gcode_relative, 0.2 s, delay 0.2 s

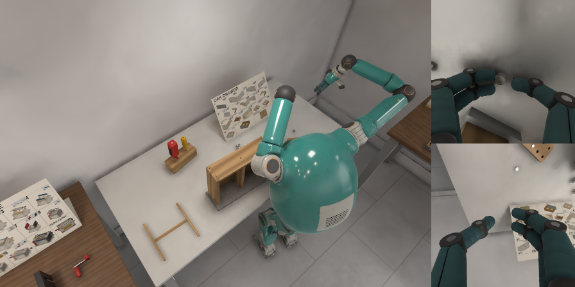R 418 -335 311, 27 23 -94, -32 94 13, 24, tips 0 -21 146, 12 21 147, -12 20 147. L 294 19 8, 0 1 -100, -68 -73 -1, 20, tips 0 19 129, 12 -18 131, -12 -18 131. Base. Camera -459 662 1403, 56 -22 -80, -39 -92 -2

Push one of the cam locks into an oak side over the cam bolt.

T1 G91 G1 X0.0 Y0.0 Z0.0 A0.0 B0.0 C0.0 S24.1
T2 G91 G1 X-0.1 Y0.0 Z-4.2 A0.0 B0.0 C0.0 S20.3
